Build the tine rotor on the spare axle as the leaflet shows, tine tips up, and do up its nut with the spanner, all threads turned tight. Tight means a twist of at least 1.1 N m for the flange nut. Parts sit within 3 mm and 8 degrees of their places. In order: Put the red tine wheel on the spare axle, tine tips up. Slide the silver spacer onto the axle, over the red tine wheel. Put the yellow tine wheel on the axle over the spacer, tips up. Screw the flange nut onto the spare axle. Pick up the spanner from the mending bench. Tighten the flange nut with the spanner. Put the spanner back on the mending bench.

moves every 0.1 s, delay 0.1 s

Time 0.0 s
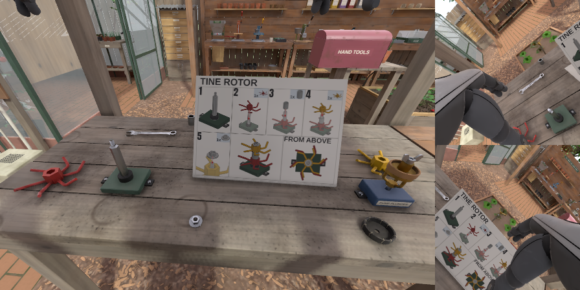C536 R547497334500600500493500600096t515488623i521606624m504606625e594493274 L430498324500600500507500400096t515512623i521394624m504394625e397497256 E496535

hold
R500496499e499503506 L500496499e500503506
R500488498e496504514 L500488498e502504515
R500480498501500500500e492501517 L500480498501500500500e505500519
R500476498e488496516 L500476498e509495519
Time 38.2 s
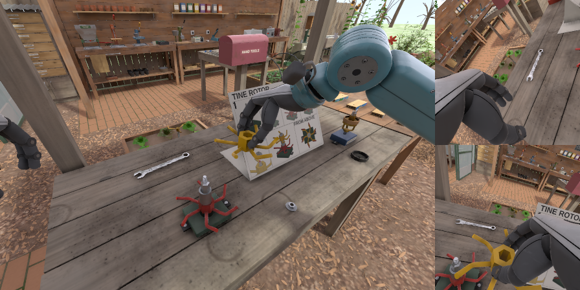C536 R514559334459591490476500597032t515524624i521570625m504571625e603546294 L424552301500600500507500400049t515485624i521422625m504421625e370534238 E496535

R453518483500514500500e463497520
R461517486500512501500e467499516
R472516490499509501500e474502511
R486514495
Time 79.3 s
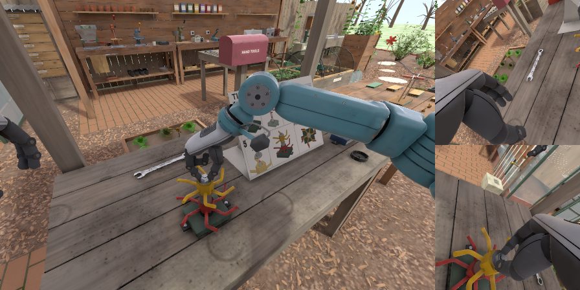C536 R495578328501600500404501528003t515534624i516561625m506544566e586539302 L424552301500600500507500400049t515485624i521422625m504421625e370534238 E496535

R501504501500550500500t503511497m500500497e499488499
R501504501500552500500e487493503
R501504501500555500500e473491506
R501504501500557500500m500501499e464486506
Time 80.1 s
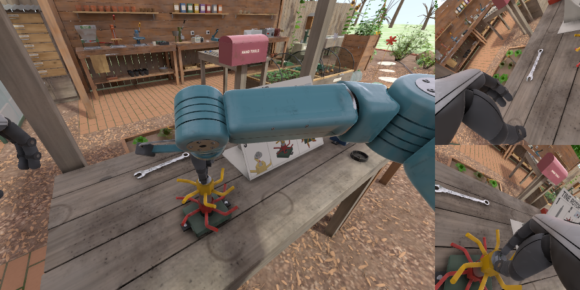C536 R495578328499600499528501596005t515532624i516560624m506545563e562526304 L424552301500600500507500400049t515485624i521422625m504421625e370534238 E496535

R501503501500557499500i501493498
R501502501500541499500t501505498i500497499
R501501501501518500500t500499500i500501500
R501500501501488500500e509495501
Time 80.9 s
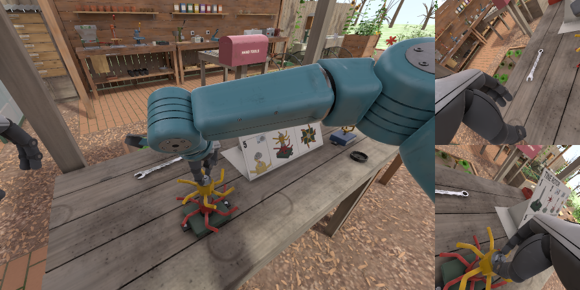C536 R495579329500600499520501598009t516529625i516563624m506545563e563520302 L424553301500600500507500400049t515485624i521422625m504421625e370534238 E496535

R500500500500443501500i500499500
R500499500500443501500i500499500
R500500500500443501500t500499500m500500502
R500500500500446501500
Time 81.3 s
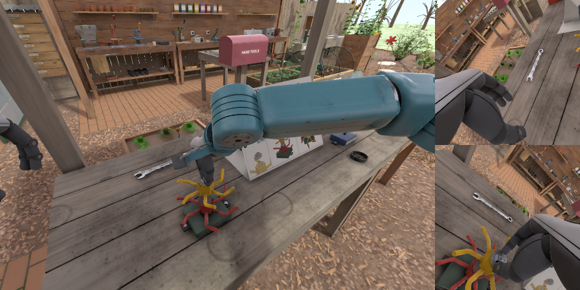C536 R495579329501600499442501581010t516529625i516563625m506544563e582527301 L424553301500600500507500400049t515485624i521422625m504421625e370534238 E496535

R500500500500450501500i500499500
R500499500501452501500
R500499500501453501500
R500500500500453500500e487533508
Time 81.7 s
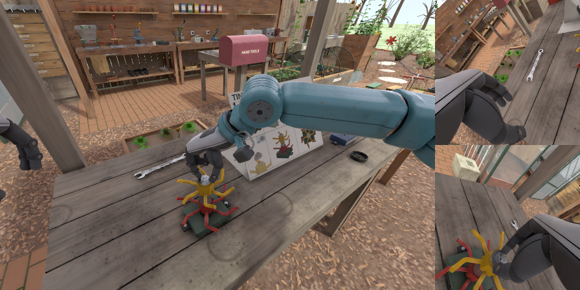C536 R495579329501600500403501524010t515528625i516563625m506544565e586537302 L424553301500600500507500400049t515485624i521422625m504421625e370534238 E496535

R500501500500449500500
R500501500500445500500t500503500i499503501m500499510
R500500500501444500500t500504499i499500500m500499509
R500500499501446500500t500507498i500495498m500500505
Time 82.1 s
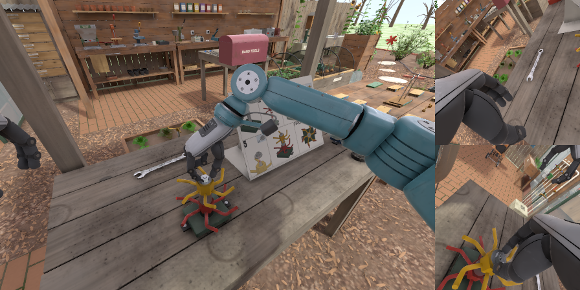C536 R495578328500600500414500450009t516530624i515565625m506543572e571545305 L424552301500600500507500400049t515485624i521422625m504421625e370534238 E496535

R500501500501464500500t500511497i501489497m500500498
R500502500501485500500t501512497i502488497m500500497
R501502500i501491498m500500497
R501503500500503499500m500500497
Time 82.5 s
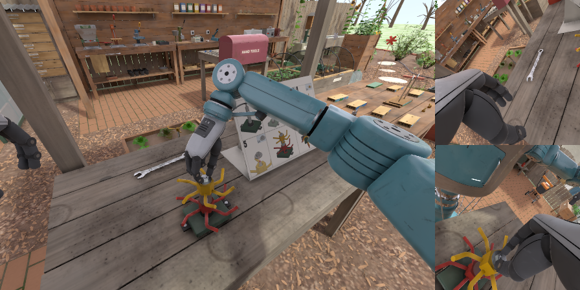C536 R495578328499600500434500424003t516534624i516561625m506543570e562545306 L424552301500600500507500400049t515485624i521422625m504421625e370534238 E496535

R500504501500519498500m500500497e521500499
R500503501500538499500i502491497m500500497e540501498
R501503501500549500500m500500497
R501504501500551500500
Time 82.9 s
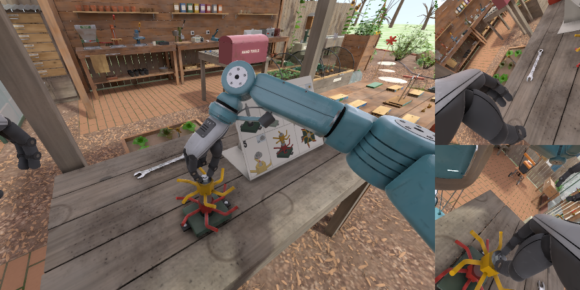C536 R495578328500600500408500460003t515534624i516561625m507543566e574545305 L424552301500600500507500400049t515485624i521422625m504421625e370534238 E496535

R501503501500551500500i501491497m500501497e538488491
R501503501500551500500
R501504501500551500500
R500504501500550500500
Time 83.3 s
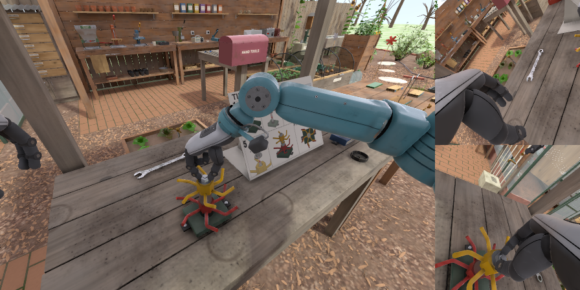C536 R495578329501600500405501531004t515534624i516561624m507544563e586538302 L424552301500600500507500400049t515485624i521422625m504421625e370534238 E496535

R501504501500550500500
R501504501500550501500
R501504501501551500500e477481503
R501504501501551500500
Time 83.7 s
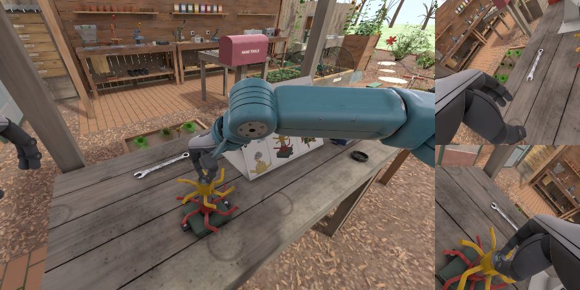C536 R495578329500600499449501586004t515533624i516560624m507544563e581530302 L424552301500600500507500400049t515485624i521422625m504421625e370534238 E496535

R501504501500551500500t503511497
R501504501500552500500
R501504501501552500500e452493501
R501504501501550499500t502510497i500493498e453489497
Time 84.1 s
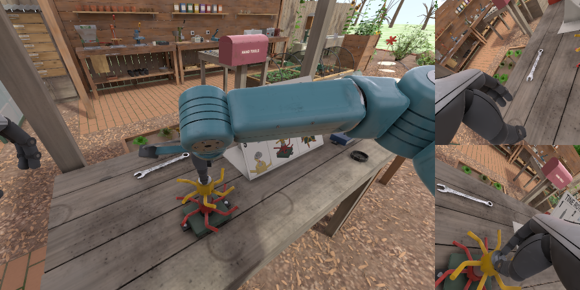C536 R495579329499600499521501598004t515533624i516560624m507544563e564526304 L424552301500600500507500400049t515485624i521422625m504421625e370534238 E496535

R501502501501535499500t501504499i500497499e468487495
R501501501t502500500i500501500
R502500501500504500500t503499500i500501500
Rt503499500i500502500
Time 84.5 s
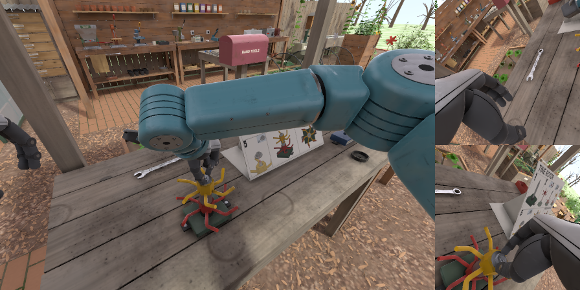C536 R495578328500600499549501587007t513531624i516562624m507544563e555523302 L424552301500600500507500400049t515485624i521422625m504421625e370534238 E496535

Ri500501500
hold
Rt502501500i500499500
hold
Lt500501500i500499500
Rt502502500i500499500 Lt500505501i499493501m500509496
Rt502502499 Lt500514501i497484501m501526482
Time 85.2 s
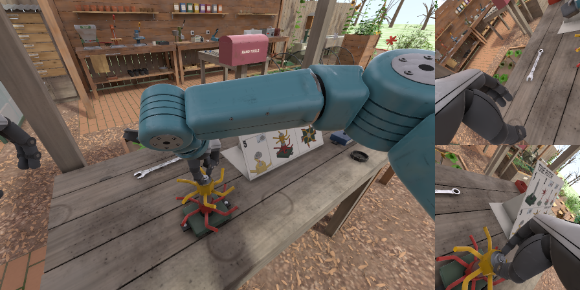C536 R495578329500600499549501587009t515529624i516562624m507544563e555523302 L424552301500600500507500400049t515485624i521421625m504422625e370534238 E496535

Rt502503499 Lt500522500i495479500m502533463
Rt502503499 Lt500521498i495481497m502523458
Lm501507474
Lm501502489
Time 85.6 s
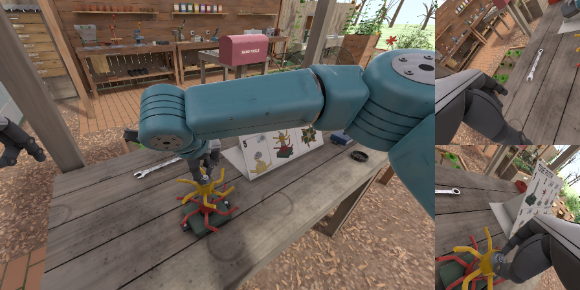C536 R495578329500600499549501587009t515529624i516562624m507544563e555523302 L424552301500600500507500400067t515509624i516397624m506456583e370534238 E496535

Lm500501494
Rt501504499
Lm500500497
hold
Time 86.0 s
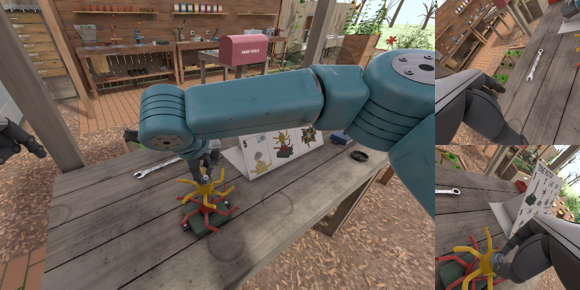C536 R495578329500600499549501587008t515530624i516562624m507544563e555523302 L424552301500600500507500400071t515512623i515394624m506457574e370534238 E496535

Ri500499499
hold
hold
Rt501505499i500499500
hold
hold
Ri501498500
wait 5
Rt502505500i500498500
hold
Ri499499499
Rt501506499
hold
Rt501506498
hold
R500498501 L501502503t500491501i500512502
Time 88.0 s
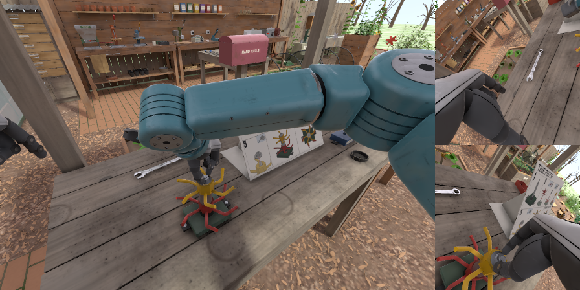C536 R495578329500600499549501587007t515531624i516561624m507544563e555523302 L424552301500600500507500400071t515512623i515394624m506457574e370534238 E496535

R500492501e500492497 L503505507500499500500t500485501i500517499
R504483500500499500500i501498500e504482494 L506510516500497500500t500486499i500516496
R509476498500498500500t500500499i500500501m500500501e511477492 L509516526500494500500t500489494i500512488
R522475494500495500500t499494501i499503501m500500504e527480493 L513522536500492500500t500489487i501512485
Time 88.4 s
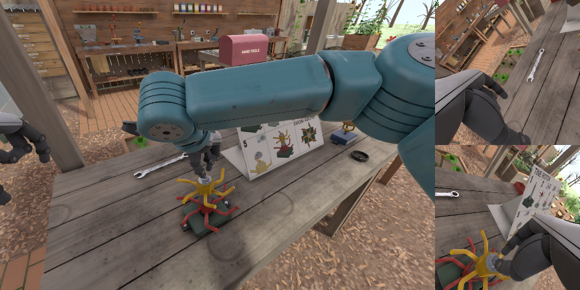C536 R497572328500600500548500588002t516535623i516560624m507544563e557516300 L426556307500600500511500401044t515495622i515416619m506457574e372533244 E496535

R539481491500492500500t499493501i499504501m500499504e547487494 L517527545500491500500t501490484i501510488
R553486489500489500500i499504501m500499507e562492491 L519530550500490500500t501491488i501509494
R558487486500487500500t500497501e570496485 L520531551500489500500t501489494i501508499
R560486485499487500500m500501504e571501478 L519532551500489500500t501490498i501505500
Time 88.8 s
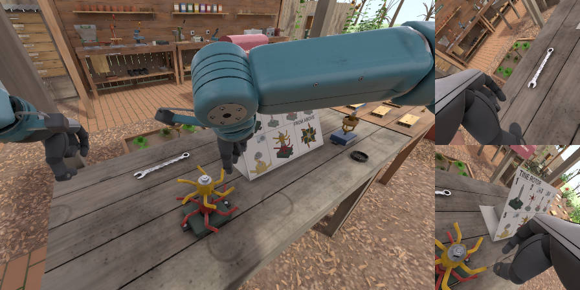C536 R517565324499600500535500594011t515528624i515565625m507543570e581513296 L433568327500600498525498403024t516481607i517429607m506457574e380533262 E496535

R560486486499487500500m500500502e571506471 L518532551501490500500t500497499i500501499
R560486486500487499500m499500502e569511465 L519532551501490500500t500493498i501507497m500500498
R560486485500487499500m499500502e566516458 L519531551501490500500t500501500i500501500m500499500
R560486486499487500500m500500502e561522452 L519531551501489500500t500500501i500499501m500500501
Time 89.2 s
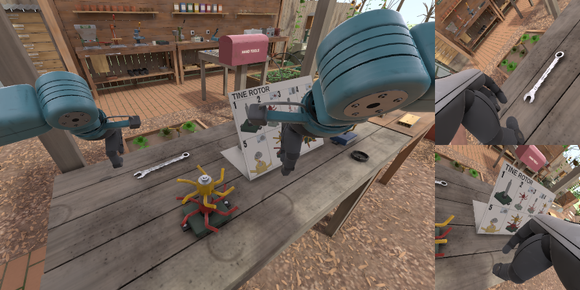C536 R542559318500600501516499599012t515527625i515565626m506543573e611517281 L441582348501600498539498408014t517474606i518434606m506457573e394537279 E496535

R560487486499487500500 L518532551501489500500t501496499i501504499m500500499
R556487487500488500500 L518531551501489500500t500499500i500499501m500500501
R548489488500490499500 L518530550501490500500
R537491492499492499500 L516530543501491500500m500500501
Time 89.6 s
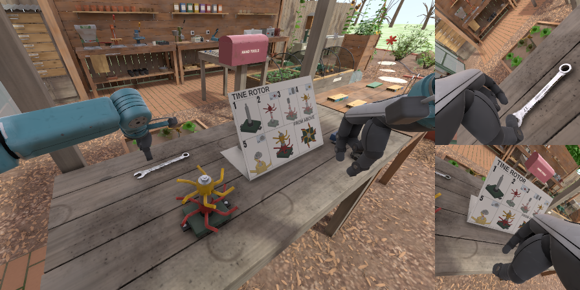C536 R565554312499600500498500600012t515527625i515565626m507543574e630529260 L449595369501600498553498415014t517474606i518433607m506456574e414544292 E496535

R524495495499495499500 L512529533501493500500
R513497497500497500500 L507525520501496500500
L502520509
L500513503
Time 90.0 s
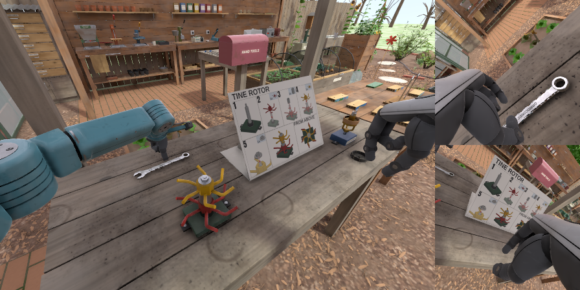C536 R572552310499600500493500600012t515527625i515565626m507543574e634532254 L452606379501600498559498419015t517474606i517432608m506456574e428550296 E496535

hold
hold
hold
hold
L499504500
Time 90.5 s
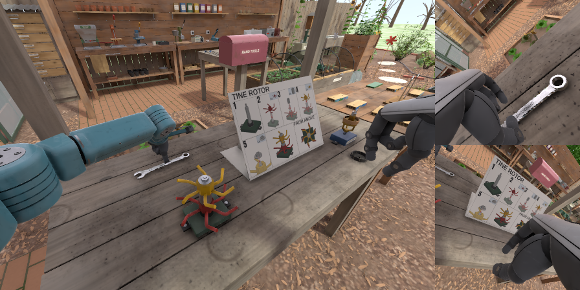C536 R572552310500600500493500600012t515527625i515565626m507543574e634532254 L452607379501600499559498419015t517474606i517432608m506456574e428551296 E496535

L498509500500499500500
L497516501
L497521502499499500500
L497520501500499500500e504507500
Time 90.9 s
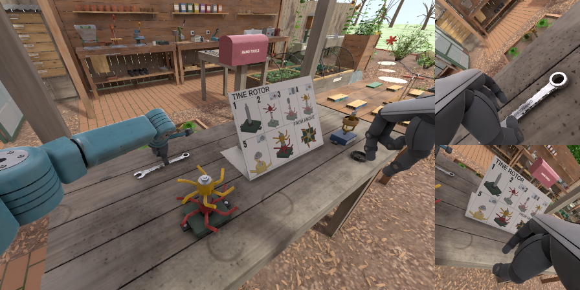C536 R572552311500600500493500600012t515527625i515565626m507543574e634532254 L451612379501600499559498420015t517474606i517432608m506456574e430554296 E496535

L498516500500499500500
L499511500
L500509500
hold
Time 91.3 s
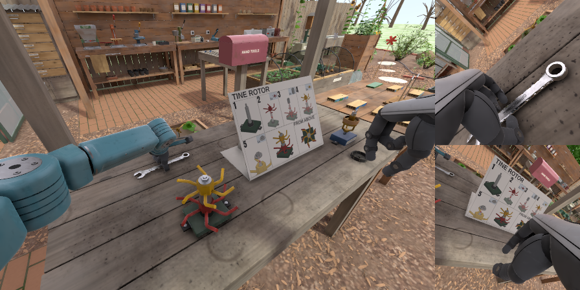C536 R572552310500600500493500600012t515527625i515565626m507543574e634532254 L451618379501600498560498420015t517474606i517432608m506456574e431556296 E496535

hold
Lt500498500i500503500
Lt500495500i500505500
hold
L500501500t501497500i501505500
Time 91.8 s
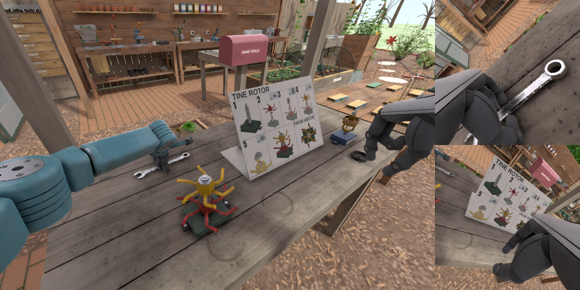C536 R572552310500600500493500600012t515527625i515565626m507543574e634532254 L451619380501600498560498420011t517471606i518435607m506457574e431557296 E496535

Lt501498500i501505500
hold
Lt500498500i500499500
Lt500500499i500501499
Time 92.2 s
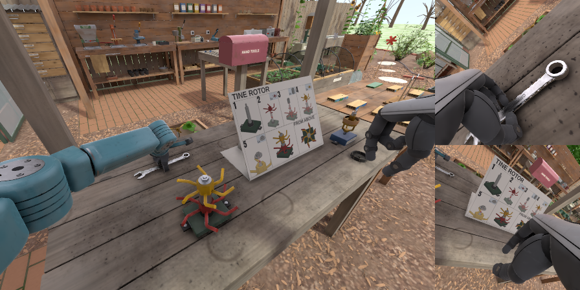C536 R572552311500600500493500600012t515527625i515565626m507543574e634532254 L451619380501600498560498420006t518468606i518438607m506457574e431557296 E496535

Lt500498499i500503499m500500497
Lt500497498i500506498
Lm500500497
L500498500t501495498i501505498m500500497
L500494500m500500497
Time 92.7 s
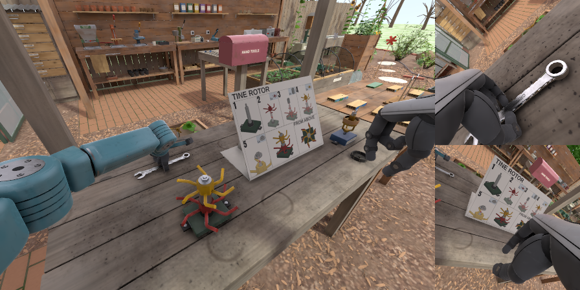C536 R572552310500600500493500600012t515527625i515565626m507543574e634532254 L451618379501600498560498420004t518468605i518440607m506456570e431557296 E496535

L500490500i501506498m500500497
L500487500m500500497
L500483500
L500480500t500495497m500500497
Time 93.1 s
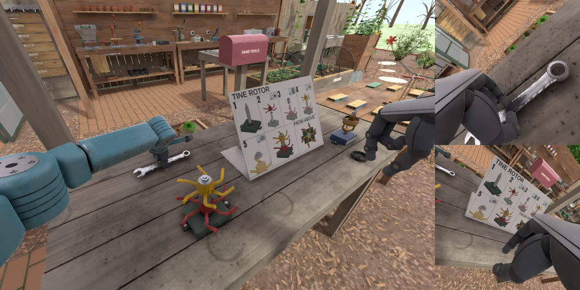C536 R572552310500600500493500600012t515527625i515565626m507543574e634532254 L451613379501600498560498420004t518468607i518442607m506456567e430554296 E496535

L500482500
L499486500
L500492500i501504499m500499498
hold
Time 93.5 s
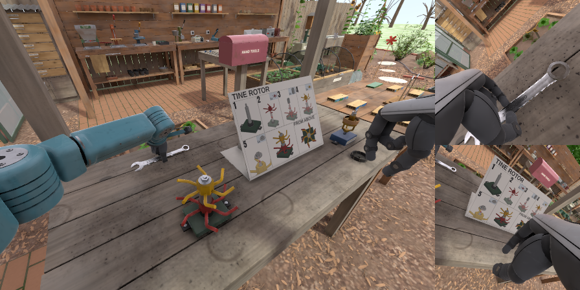C536 R572552310500600500493500600012t515527625i515565626m507543574e634532254 L451608379501600498560498420004t518468607i519441607m506456564e429551296 E496535

hold
hold
R500500501500497499500t500495500i500505500 L502497498500501500500
R499501502500492499500t500490500i500511500 L506493496499502500500
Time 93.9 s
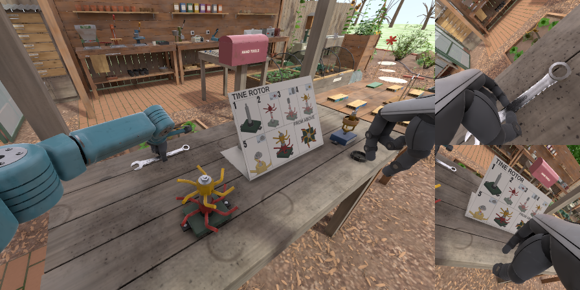C536 R572552311500600500491500600013t515526625i515566626m507543574e634532254 L451607379501600498560498420004t518468607i519441607m506455563e428551296 E496535

R497502504501484499500 L511487493499504499500
R495503506502477499500 L517481489498506499500
R494503507502472498500 L521474484498508499500e492483499
R494504508502469498500 L526470481497509499500
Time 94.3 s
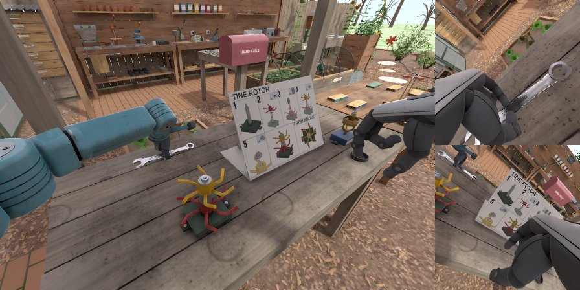C536 R570553313502600502462499592027t515518625i515576626m507543574e634535253 L458600375502600496553495415004t518468607i519441607m506455563e426547296 E496535

R494504508503468498500 L528468479497510499500
R494504508503467498500 L530467478496511499500
R493504509503467498500 L529467478496511499500
R493504509503467498500 L529467479496511499500
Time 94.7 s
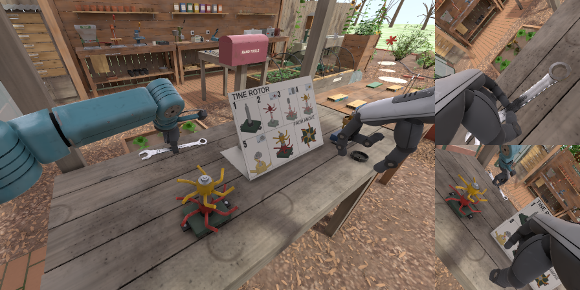C536 R568555317503600507423498564027t515518625i515576626m507543574e634536255 L470586365502600491539491409004t518468607i519441607m506455563e425540296 E496535

R494504508503467498500 L530467479496511498500
R494504508503467498500 L531468478496511498500e508482499
R494505509503467498500e491495519 L533471476497512499500e510482499
R494505509503467499500 L534475476497512499500e513486500
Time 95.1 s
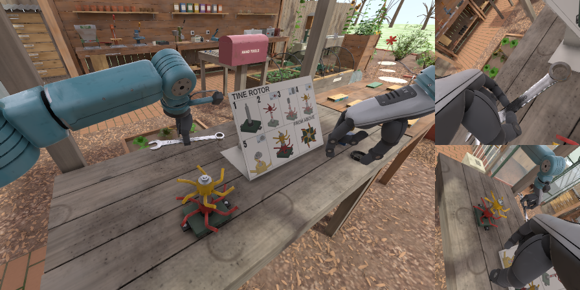C536 R565557320501599512402498521027t515518625i515576626m507543574e631535262 L483573356502599486523486404004t518468607i519441607m506455563e429532295 E496535

R494504509504467500500 L537481474496512499500e516488500
R495504508504466500500 L537488473495512500500
R495504508503466500500 L539493472496512500500
R494505509503467501500 L540499471496511500500
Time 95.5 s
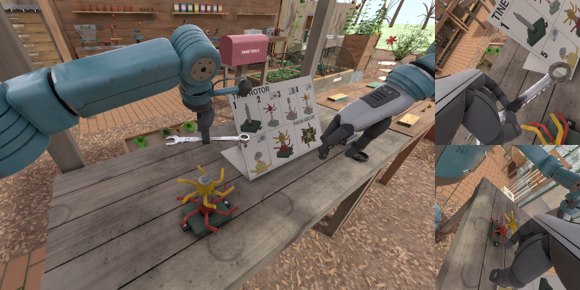C536 R562558324494599515404498472027t515518625i515576626m507543574e625534272 L499567344500598480506480402004t518468607i519441607m506455563e436529296 E496535

R494505510503468502500 L540504471496511500500
R495504509503467502500e477498527 L540507472496511500500
R494504509503467501500e475497526 L540508472497511500500e523497498
R494505509504467501500e473498526 L539509472497511500500e524489496
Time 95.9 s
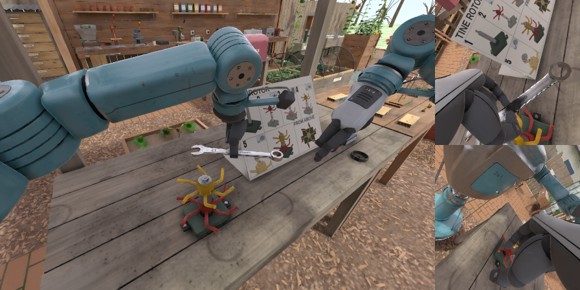C536 R559560328484598513428497431027t515518625i515576626m507543574e615534284 L516570332496597475490475404004t518468607i519441607m506455563e447529296 E496535

R494505510504467502500e472500525 L535509474497510500500e522488494
R494505508503468502500e472499522 L529509478497508500500e519493495
R493507500502474501500 L515513487498505499500t500494496i500504499
R493510492502482500500 L501518495499503499500
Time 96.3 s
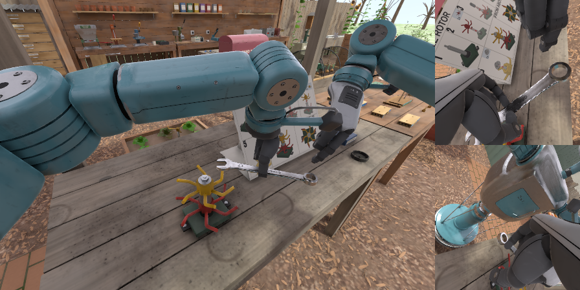C536 R556562330476597508465499406027t515518625i515576626m507543574e605534292 L527574323492596473479472406004t518467607i519441607m506455563e454526294 E496535

R494510489502491500500 L495517500
R496508489 L495512501
R499504493500500500500
R500501497 L499501500
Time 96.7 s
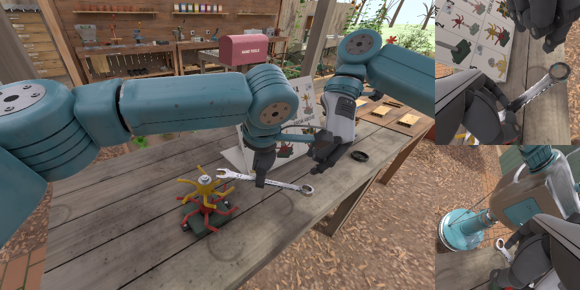C536 R555566326475597508473501404027t515518625i515576626m507543574e606536292 L526580323493596472478471407004t518467607i518441608m506455563e452529296 E496535

hold
hold
L498502501501498500500
L495504502503496500500
L492506502505495500500
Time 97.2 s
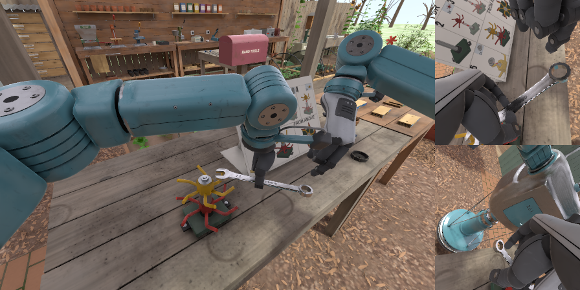C536 R555566326475597507473500404027t515518625i515576626m507543574e606536292 L525580323493596473479472406004t518467607i518441608m506455563e451529296 E496535

L490506502504495500500
L489504501502497501500
L488502500
L489501499
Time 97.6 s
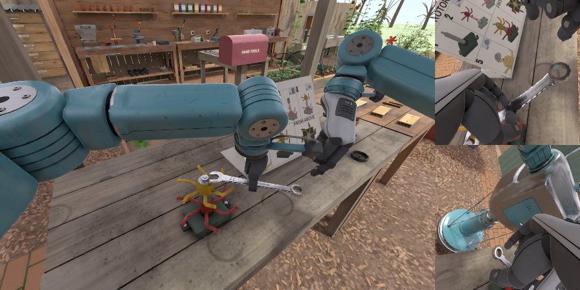C536 R555566326475597507473500404027t515518625i515576626m507543574e606536292 L521582324494597478485477404004t518467607i518441608m506455563e447529296 E496535

L489500499
L490500500
L491500501
L493500501
